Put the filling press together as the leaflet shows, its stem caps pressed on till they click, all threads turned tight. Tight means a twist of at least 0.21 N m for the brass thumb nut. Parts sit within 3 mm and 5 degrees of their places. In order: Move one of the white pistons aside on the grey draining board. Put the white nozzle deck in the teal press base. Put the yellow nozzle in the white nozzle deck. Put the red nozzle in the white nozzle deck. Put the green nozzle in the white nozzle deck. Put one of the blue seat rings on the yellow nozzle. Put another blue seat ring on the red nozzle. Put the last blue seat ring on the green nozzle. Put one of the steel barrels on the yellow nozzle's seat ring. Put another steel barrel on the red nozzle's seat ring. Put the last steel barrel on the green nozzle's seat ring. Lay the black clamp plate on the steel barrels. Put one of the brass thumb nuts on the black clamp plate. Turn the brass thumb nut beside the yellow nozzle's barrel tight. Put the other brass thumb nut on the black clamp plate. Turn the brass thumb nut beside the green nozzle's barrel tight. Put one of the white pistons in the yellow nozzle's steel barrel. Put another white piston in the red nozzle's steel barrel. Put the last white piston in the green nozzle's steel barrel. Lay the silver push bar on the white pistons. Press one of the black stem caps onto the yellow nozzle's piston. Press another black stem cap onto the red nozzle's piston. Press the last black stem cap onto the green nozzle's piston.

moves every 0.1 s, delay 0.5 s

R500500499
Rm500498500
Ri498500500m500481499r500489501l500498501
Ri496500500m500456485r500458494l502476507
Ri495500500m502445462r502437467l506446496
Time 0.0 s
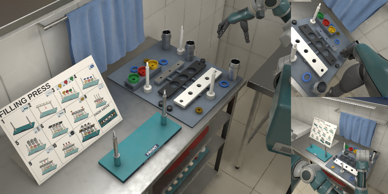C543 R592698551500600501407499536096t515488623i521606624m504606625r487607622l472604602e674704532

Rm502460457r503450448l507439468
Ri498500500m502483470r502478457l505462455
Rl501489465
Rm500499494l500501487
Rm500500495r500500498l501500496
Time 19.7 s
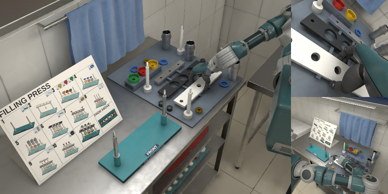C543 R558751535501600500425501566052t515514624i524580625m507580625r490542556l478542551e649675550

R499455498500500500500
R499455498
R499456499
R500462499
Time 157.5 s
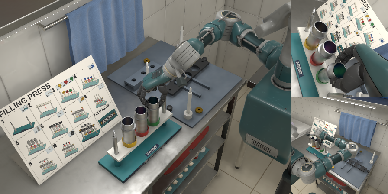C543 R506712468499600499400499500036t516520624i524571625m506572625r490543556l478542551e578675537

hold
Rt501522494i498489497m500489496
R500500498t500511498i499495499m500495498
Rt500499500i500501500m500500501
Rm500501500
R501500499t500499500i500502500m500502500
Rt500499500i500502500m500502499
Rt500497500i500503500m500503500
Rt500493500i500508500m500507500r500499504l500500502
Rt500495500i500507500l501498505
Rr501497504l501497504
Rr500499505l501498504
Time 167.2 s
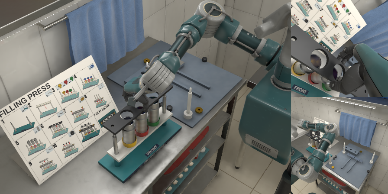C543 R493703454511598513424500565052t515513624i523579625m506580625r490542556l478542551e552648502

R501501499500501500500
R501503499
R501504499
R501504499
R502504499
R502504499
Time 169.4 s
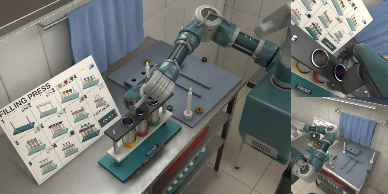C543 R494712454511599513425500566052t515513624i523579625m506580625r490542556l478542551e551653502

R501501500t501530494i499485498m500486497
Rt500509499i500496499m500496499
Rt500499500i500501500m500501500
Rt500499500i500501500m500501500
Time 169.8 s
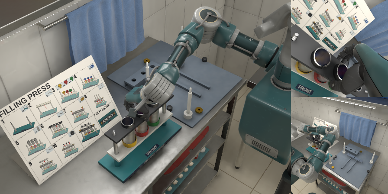C543 R494713454511599513425500566052t515513624i523579625m506580625r490542556l478542551e551654502

Rt500499500i500502500m500501500
Rt500498500i500502500m500502500
Rt500494499i500506500m500506500r500499502l500499501
Rt500491499i500509500m500510500r500500504l501498503
Rt500494500i500506500m500507500r500499503l501498506
Rt500499501i500502500m501502500r500499506l500499504
Rl500500502
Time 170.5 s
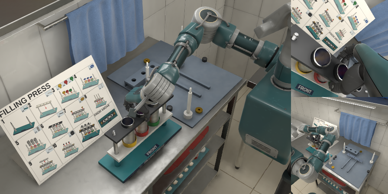C543 R494713454512598513425500566057t515510624i524582625m506582625r490542556l478542551e551654502

Rr500499505l500500502
Rr500500502
Rr500500502
R500497499t500502500i500496500m500497500l501499502
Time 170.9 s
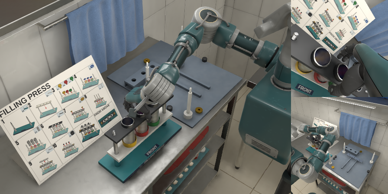C543 R494714454511598513425500566073t515502624i524590625m506591625r490541560l478540555e551654502

R501487501t500507500i500491500m500491500
R503477506t500510500i500488500m500488500
R507472520t500510500i500495500m500494500e515484517
R511473534500499500500t500503500i500495500m500495500e523484528
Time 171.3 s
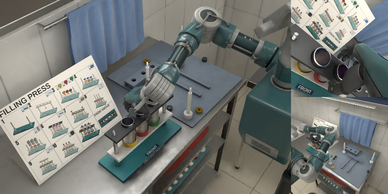C543 R494713454511598513425500566071t515504625i524590625m507590625r490540565l478540558e551654502

R512478546499497501500t500502500e531490539
R511485553498495501500t500498500i500499500m500499500e535497543
R508491556498494501500t501507499i500497500m500497499r500500499l500500499
R505495557499494501500t500503500i500499500m500499500r501500500l501500500
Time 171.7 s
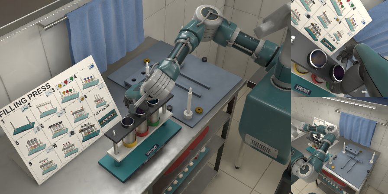C543 R494709455511598513425500566057t515510625i524581625m507582625r490540566l479539559e552652503

R502499557499494501500t500506499i500497499m500497499r500500499
R500502557499493501500t500499500i500501500m500501500r500500501l500500501
R499506556498492501500t500499500
R499509556498492501500m500501501e534516524
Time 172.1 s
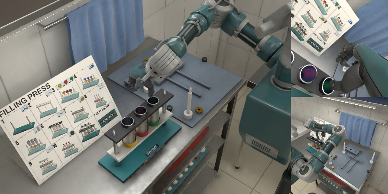C543 R498700473510599512422500563048t515514625i524577625m507577625r490540566l479539559e564647518

R500513555498492501500e532516520
R500515554498492501500r500500499
R501518553498492502500
R501519553498492502500
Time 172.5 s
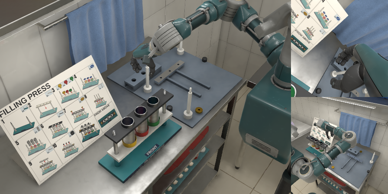C543 R498699497507599511417500555041t515519624i524575625m507575625r490540566l479539559e579651533

R502522552498492501500
R502523551498492501500
R503525551498493501500e512517505
R503526551498493501500
